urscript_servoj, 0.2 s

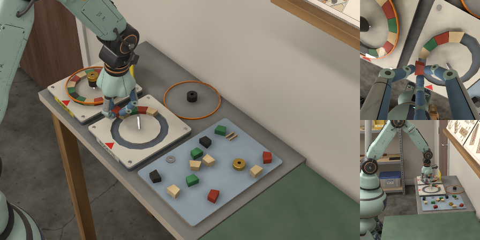R joints -16 24 117 11 34 100, 392 155 61, -5 13 -99, -4 -99 -13, 16, tips 0 -19 146, 14 9 146, -10 6 144. Torso joints 289. Base. Camera -82 -757 1002, 43 58 -69, 80 -60 -1
servoj([-0.2839, 0.4161, 2.0343, 0.1876, 0.5943, 1.7374])
rq_move(226)
set_thumb([0.000, -0.019, 0.146])
set_index([0.014, 0.009, 0.146])
set_middle([-0.010, 0.006, 0.144])
set_torso([0.289])
set_base([0.000, 0.000, 0.0000])

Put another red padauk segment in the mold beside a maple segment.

servoj([-0.2837, 0.4331, 2.0362, 0.1913, 0.5763, 1.7332])
rq_move(252)
set_thumb([0.000, -0.015, 0.145])
set_index([0.011, 0.002, 0.144])
set_middle([-0.011, 0.006, 0.144])
